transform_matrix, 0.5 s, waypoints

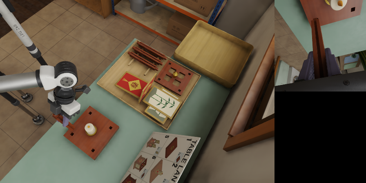R 752 106 186, 14 -44 -88, 97 26 2, 22. Base. Camera 1081 175 875, -33 31 -89, 62 78 4
matrix: -0.221 0.965 0.138 0.752 0.857 0.260 -0.445 0.106 -0.465 0.020 -0.885 0.186; gripper: 0.022
base: 0.000 0.000 0.000

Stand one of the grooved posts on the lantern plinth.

matrix: -0.256 0.956 0.145 0.761 0.828 0.294 -0.478 0.094 -0.499 -0.002 -0.867 0.174; gripper: 0.000
